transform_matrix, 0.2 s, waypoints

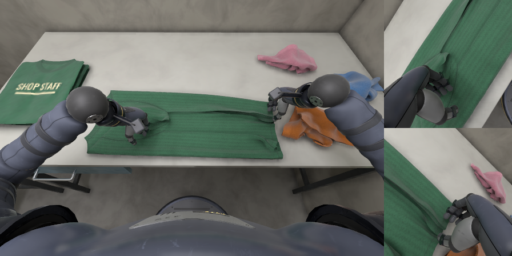R 455 -289 852, -10 0 -99, 99 -1 -10, 30, tips 15 24 125, 21 69 125, 4 69 125, -12 70 122, -28 72 110. L 361 172 855, -24 11 -96, -88 41 26, 30, tips 15 -24 124, 21 -69 126, 4 -70 125, -13 -70 122, -28 -71 109. Base. Head 0 60. Camera 117 0 1335, 50 0 -87, 0 -100 0
right matrix: 0.009 0.995 -0.102 0.455 1.000 -0.009 -0.004 -0.289 -0.005 -0.102 -0.995 0.852; gripper: 0.030; thumb: 0.015 0.024 0.125; index: 0.021 0.069 0.125; middle: 0.004 0.069 0.125; ring: -0.012 0.070 0.122; little: -0.028 0.072 0.110
left matrix: -0.421 -0.876 -0.237 0.361 -0.907 0.405 0.113 0.172 -0.003 0.263 -0.965 0.855; gripper: 0.030; thumb: 0.015 -0.024 0.124; index: 0.021 -0.069 0.126; middle: 0.004 -0.070 0.125; ring: -0.013 -0.070 0.122; little: -0.028 -0.071 0.109
base: 0.000 0.000 0.000
head: -0.002 1.048

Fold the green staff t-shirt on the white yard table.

right matrix: 0.009 0.995 -0.103 0.454 1.000 -0.009 -0.004 -0.289 -0.005 -0.103 -0.995 0.864; middle: 0.004 0.070 0.126; little: -0.027 0.072 0.110
left matrix: -0.429 -0.870 -0.245 0.361 -0.903 0.413 0.115 0.171 0.001 0.270 -0.963 0.864; index: 0.021 -0.070 0.125; middle: 0.004 -0.069 0.125; ring: -0.012 -0.069 0.121
